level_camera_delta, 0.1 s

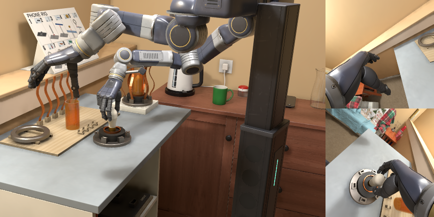R -174 531 1468, 1 100 -1, -40 -1 -92, 46, tips 15 16 124, 24 77 125, 6 77 125, -10 40 66, -21 40 59. L -283 315 1072, -20 98 2, 97 20 -11, 96, tips 15 12 123, 21 -106 124, 4 -106 125, -13 -107 122, -28 -104 102. Base. Camera 637, 1 32 95, 100 -4 0

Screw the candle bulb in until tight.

R500499499500490500500t500500500i500499500r500500500l500500500 L500500500 B500500500
